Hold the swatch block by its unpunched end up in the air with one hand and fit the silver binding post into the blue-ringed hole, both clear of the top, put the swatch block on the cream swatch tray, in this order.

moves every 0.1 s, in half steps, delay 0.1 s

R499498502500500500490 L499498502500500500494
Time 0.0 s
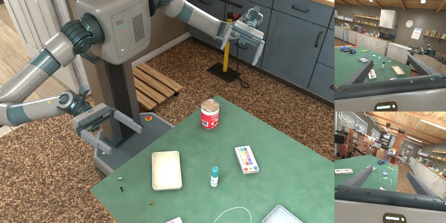C544 R454682411578507438440479423128e319696465 L557675507462507408413464533128e562722634

R499496502500498496500 L499500502503498499500
R501496503503498488480 L500502500506498496489
R508496497505490476500 L501510494510494492500
R521500488507482461489 L500522485517490486493
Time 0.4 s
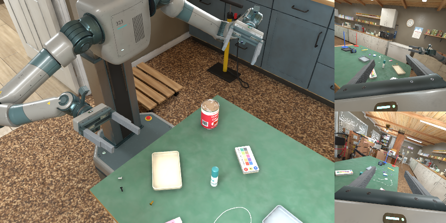C544 R454682411579505439440481422107e319697466 L557675507463509408412464532116e563721634

R544514472507466461500 L500540467525486483500
R566532458506450468500 L501558450528486482500
R569546455506444483490 L501564441528486482494
R557552463508446497500 L500564443525488485500
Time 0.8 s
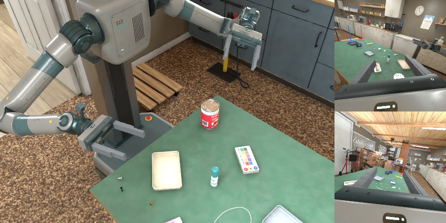C544 R462685406589490456455496411086e323707467 L557682501471525408407469521103e567716632

R540552475509454509500 L499554449519490487500
R529552485510458516489e525388421 L498550457516492490494
R517552492511464523500e524392434 L497548459513494491500
R504552502513468530500e521394446 L500548458513494491500
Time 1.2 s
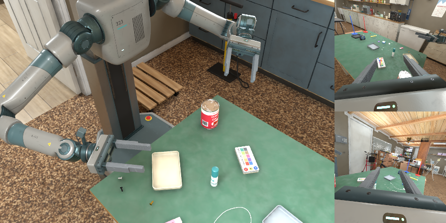C544 R470694401598495481481500402075e328692454 L557692492478537410404474512097e568715624

R494552508512472536500e518404457 L500546458513494491500
R489552515511476538490e518422466 L500548458513494491493
R479556521509478546500e513440477 L499552455515492492500
R471560529511478553500 L499560449516492490500
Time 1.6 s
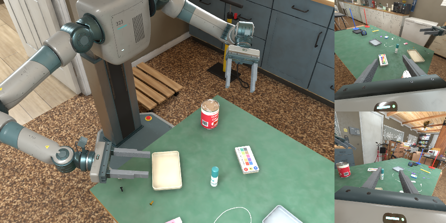C544 R470703402599514498497505400065e331677447 L557700484483545412403478507090e568716616

R463564533509480561490 L497566444518492489494
R450570541509482570500 L498574437522490486500
R439574547508486579489 L500584434525490485500
R426578554504492586500 L500590434527488484500
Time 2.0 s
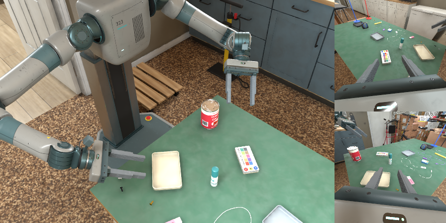C544 R464714408587547511507511401045e332669444 L557712474491556417401484500084e567717605

R419578555501498589500 L502590439528488482500
R416574553494508590500 L502580453528488482500
R417570550490514588500 L503566466525490485500
R429560540485522579500 L502546481518492489500
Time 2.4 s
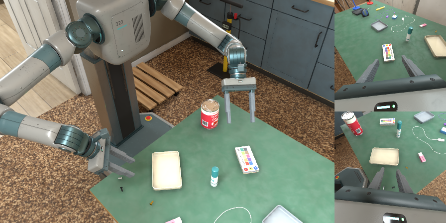C544 R450728417554583512501513401044e335668442 L557727464502569427400494492084e564717591

R445550528485526566500 L502528492512494492500
R466534515485522546500 L503514499507496494500
R482520509491516529500 L502506501
R492510507495510515500 L499502502
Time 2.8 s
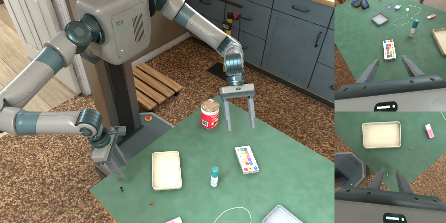C544 R442736420522597499485503401044e342673438 L557733462507574433401499489084e562716585

R497504505498506508500 L499500502
hold
R500500504 L499498502502500501500
R498498504499500502500
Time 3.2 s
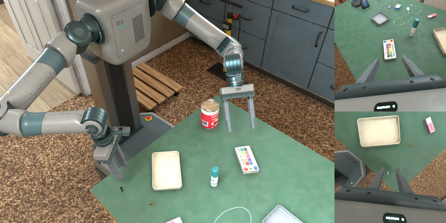C544 R441737421517598497481500402044e345676437 L557733461508574433401500488084e562716585

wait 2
R501498503
hold
L501498503
hold
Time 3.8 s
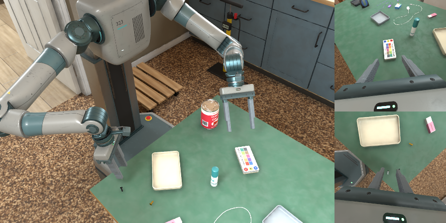C544 R441737421517599497481500402044e346676437 L557733461507574434401500489084e562715584

hold
hold
hold
R499496506 L499496506
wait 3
R499496502
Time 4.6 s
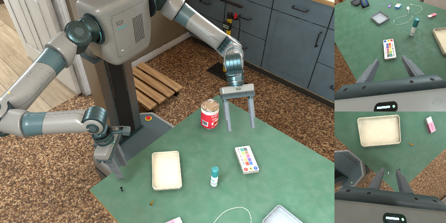C544 R441737421517599497481500402044e346676437 L557733462507574434401500488084e562715585

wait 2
R501500503500498500477 L501502498498500499492
R500506504 L502506492
R499516506500496500500 L501518478
R497526507500494500500 L504528467
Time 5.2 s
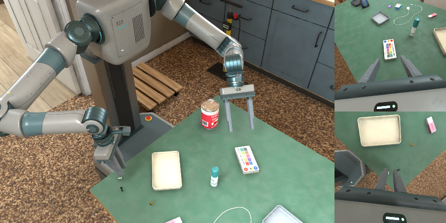C544 R441738421517599497482500402021e346676437 L557733461508574433401500489076e562716584

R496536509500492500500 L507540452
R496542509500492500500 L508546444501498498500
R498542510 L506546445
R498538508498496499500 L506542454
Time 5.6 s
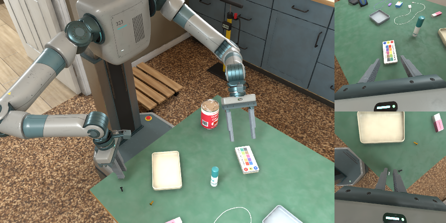C544 R440744422517599498486500401021e345677438 L559740453508574434401500488076e559717579

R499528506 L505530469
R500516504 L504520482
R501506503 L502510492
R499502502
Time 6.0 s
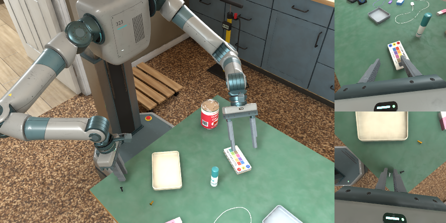C544 R440749423517598498487500401021e345679438 L559746447509574434401500488076e556717574

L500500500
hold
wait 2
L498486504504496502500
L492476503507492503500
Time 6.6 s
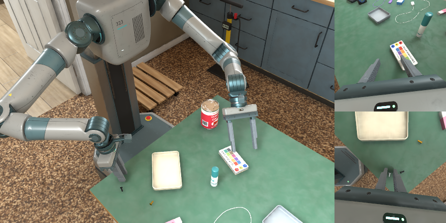C544 R440749423517598498487500401021e344679438 L559746446509574434401501488076e555718574

L469466501519482507500
L443468500528472511500
L423488500536464512500
L420512501537460511500
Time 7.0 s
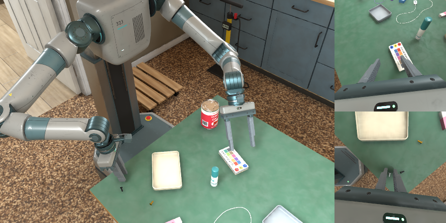C544 R440749423517599497487500401021e344679438 L556742446511580441402499479076e554714567

L441526504530468507500
L464524506521478503500
L488518508513488501500
L496510505508494502500
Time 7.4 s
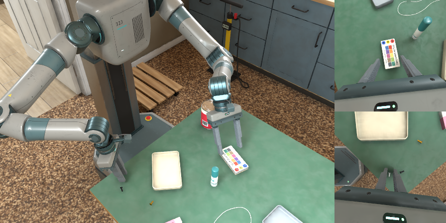C544 R440750423517598498487500401021e345679438 L545745446517590459408499461076e546711554

hold
L499502502502498501500
hold
hold
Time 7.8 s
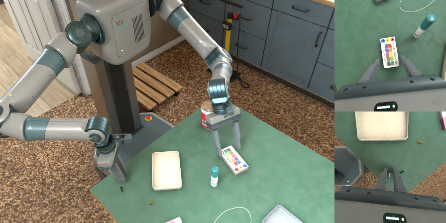C544 R440749423517598498487500401021e345679438 L544747446517591463409500458076e545710552

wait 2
R501500503 L499500502
R501502503500498500500 L499504502
L499508502
R501502503 L499512502
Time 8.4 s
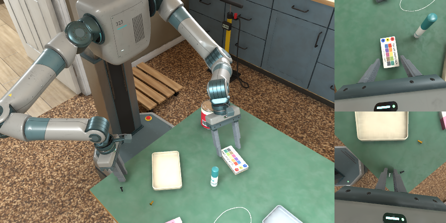C544 R440750423517598498487500401021e345679438 L544747446517591463409500458076e545710552

R501502503500498500500 L499512502500498500500
R501504503 L499514502
R501504503500498500500 L499512502
R501506503 L499508502
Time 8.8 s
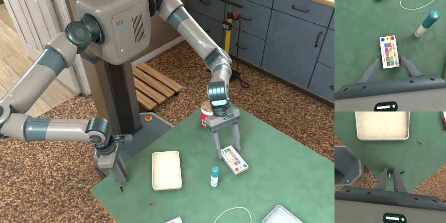C544 R440751423517599498489500401021e345679438 L544750446517591463410500457076e544711552

R501506503500498500500
R501508503
R499508502
R499510502
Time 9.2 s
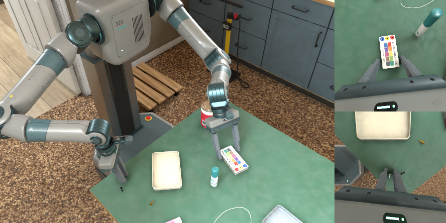C544 R440752423517599498490500401021e345680438 L544751446517591463410500457076e544712552

R499498502
hold
hold
hold
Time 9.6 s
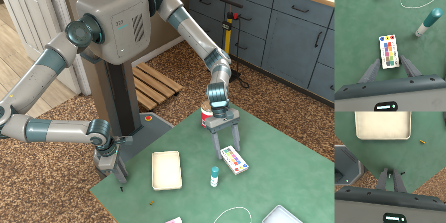C544 R440752423517599498490500401021e345680438 L544751446517591463410500457076e544712552

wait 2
R499496502
R498496504499500502479 L501498503500500500460
L501498503500498500460
L501498503500498500460
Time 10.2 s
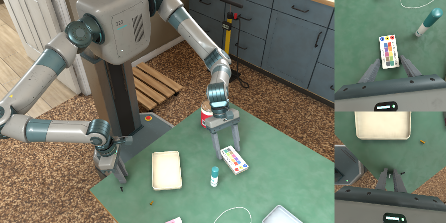C544 R440752423517599498490500401011e345680438 L544751446517591463410500457066e544712552

L499498502500500500490
R501494503 L498496504500500500490
R502484501 L497484503500500500490
R504468502501500498500 L492468503500502500500
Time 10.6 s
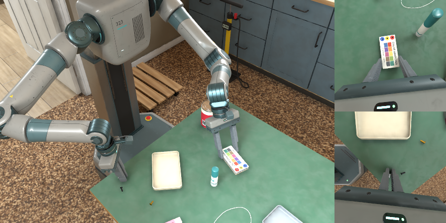C544 R440752423516599498490500401009e345680438 L544751446518591463410500456059e544712552

R514442502507494490500 L470442504500508500500
R525420503515486478500 L441422504500514500500e514454480
R542410504525474461500 L403412506502526501500e510448474
R556406504532466444500 L374412505502536501500
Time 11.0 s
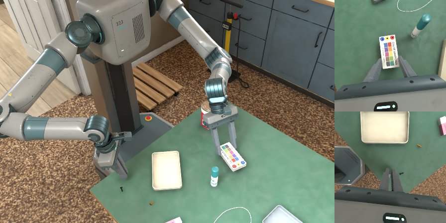C544 R442745423521598502493504400009e344678438 L540744446516591463409500459059e545709551

R569408503535460435500 L351422508504544502500
R579406501532460427500 L342432508504546502500
R587408498528460425500 L337440508502546501500
R591410498525462421500 L337446508499548502500e463470452
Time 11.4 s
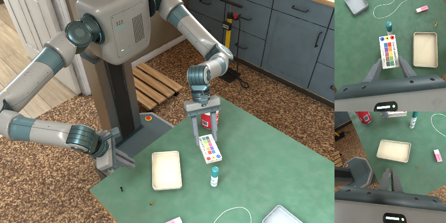C544 R453730423548583527518521404009e342675439 L518731447508592462402501480059e543702545

R594416502522466420500 L349452507499550502500e473462459
R593424504521470417500 L373462507497548501500e480464467
R589436508520474414500 L411474507497542501500
R583450512522478415500 L446484506497532503500
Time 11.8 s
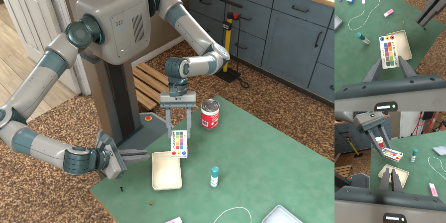C544 R468715423571550549547519414009e349685437 L493723447497592461400501508059e538696538

R576468517520482423500 L476492504497520501500
R570486521519488436500
R555500523513494458500
R538508522
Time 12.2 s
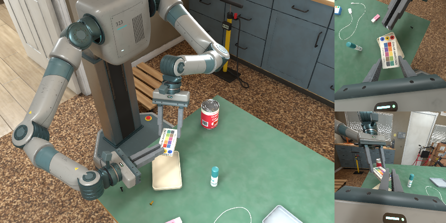C544 R481709424578509562562504421009e363704439 L486721448491591460403500522059e538695537

R521508516
R512508512
R507508510
hold
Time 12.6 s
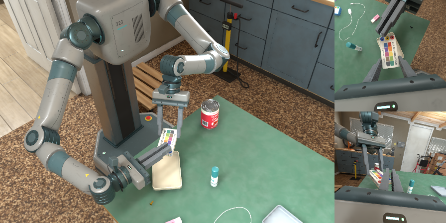C544 R486710427578500562562500422009e368711441 L486721448491591460403500523059e538695537

hold
R501500503
hold
R501500503
hold
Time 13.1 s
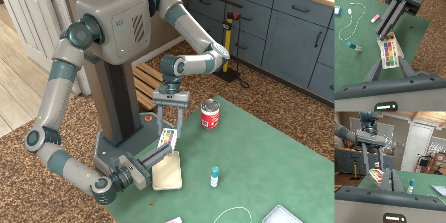C544 R486712427578500562562501422009e369711441 L486721448491591460403500523059e538695537

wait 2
R500500504
R501502507
R503504508
R501504507
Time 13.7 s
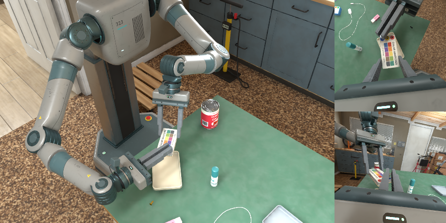C544 R487712427578500562562501422009e369712441 L486721448491591460403500523059e538695537

R500504504
R500504504
R500504504
R500504504
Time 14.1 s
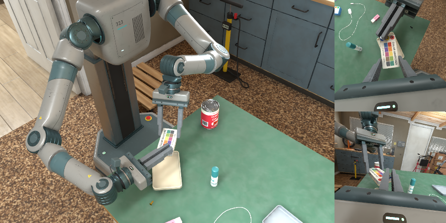C544 R487713428578500562562500422009e369712441 L486721448491591460403500523059e538695537

R499506502
R498506504
R500508504
R500508504
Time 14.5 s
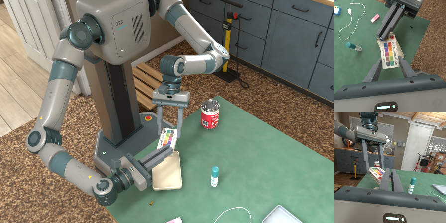C544 R487715428578500562562501422009e369713442 L486721448491591460403500523059e538695537

R501506503
hold
hold
L501496503499500502500
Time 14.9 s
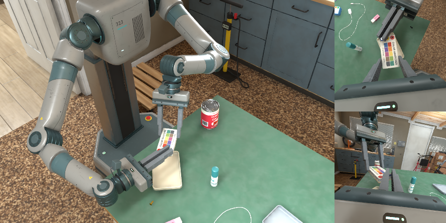C544 R487716428578500562562501422009e370713442 L486721448491591460403500523059e538695537

hold
hold
R498498504500500500515
hold
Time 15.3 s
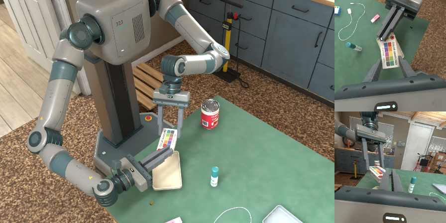C544 R487716428578500562562500422009e370713442 L486721448490591460403500523059e538695537

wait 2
R499496502
R491490496
R478482485497500501500
R452474465496500505500
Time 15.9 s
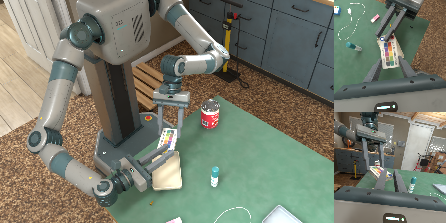C544 R487716428578500562562501422024e369713442 L486721448490591460403500523059e538695537

R427470444493504510520 L499498502
R404474422485510524500 L496502498500492500500
R387482410475516539533 L493512490500484500500
R380490402468520549500 L485538471499472502500
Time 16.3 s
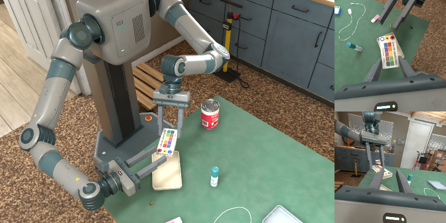C544 R477712419579506561561501421044e363706440 L486721447491591460402500522059e538695537

R378496402468524556500 L477566454497464501500
R394502411468524556500 L474594451497464503500
R411502426467524553500 L477604459497470501500
R443504452472520542500 L487588476497482501500
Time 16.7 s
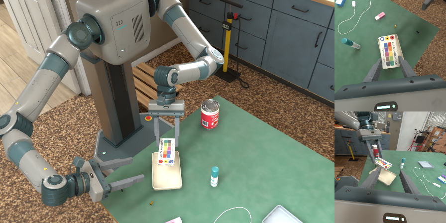C544 R457711402579540546550502413071e350688438 L483731441497591459400499504059e531699534

R468500474479516530500 L494562489
R488500492490508517500 L498534499
R496498498494504508500 L499518502
hold
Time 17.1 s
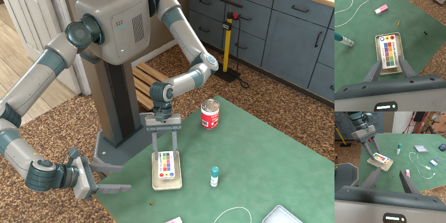C544 R450712396573561532541500409071e344678438 L481743437500591458400499496059e526705534

L499502502
hold
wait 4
L499502502
L499506502
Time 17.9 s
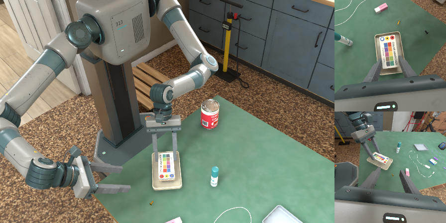C544 R449712395572562531540499408071e344678438 L481745437500591458400498496059e526706534

L499510502
L498510504
L500510504
L500510504
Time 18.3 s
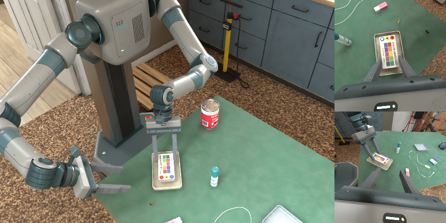C544 R450712395572562531540499408071e344678438 L481746437500591458400498496059e526706535

L501510503
L501510503
L499510502
L499510502
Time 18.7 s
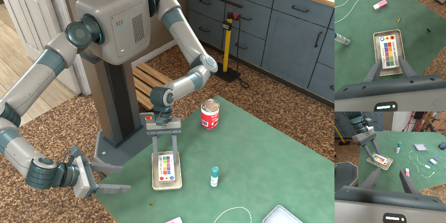C544 R450712395572562531540499408071e344678438 L481749437500591458400498496059e526707535

L499510502
L499510502497500501500
L501496503500500500500
L501496503499500502500
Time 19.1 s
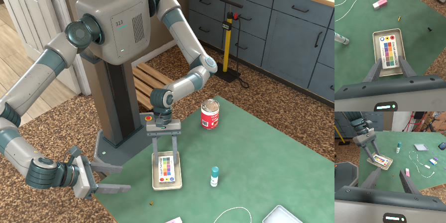C544 R449712396572562531540499408071e344678438 L481750437501591458400499496059e525708535

hold
hold
hold
hold
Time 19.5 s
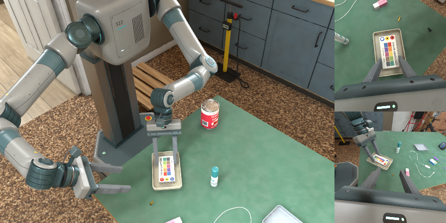C544 R450712395572562531540499408071e344678438 L481750437500591458400498496059e526708536

L498498504500500500510
L499498502500500500508
hold
hold
